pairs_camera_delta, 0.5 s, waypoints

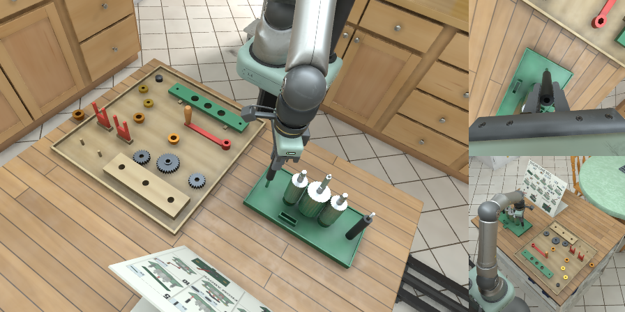R 97 10 725, -11 58 81, -2 -82 58, 19. Base. Camera 718, 10 -58 -81

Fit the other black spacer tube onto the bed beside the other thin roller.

position x=-4 y=+24 z=+35 rotation rx=-0.1 ry=+0.0 rz=+0.0 grip=-19 | base forward=+0 left=+0 turn_left=+0.0
